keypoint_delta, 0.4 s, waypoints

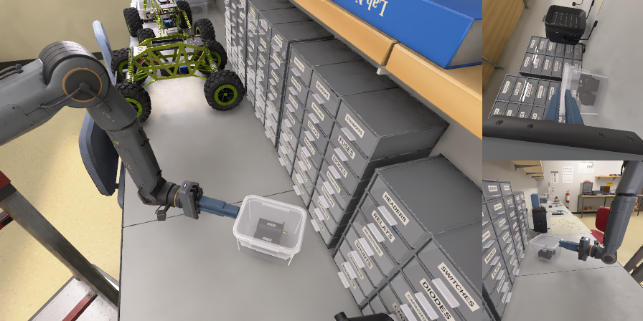R -17 680 459, 95 -1 -31, 1 100 0, 12. Camera 797, 0 71 70, 100 0 0

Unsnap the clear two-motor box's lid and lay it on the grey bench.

R507499498500504499500495499
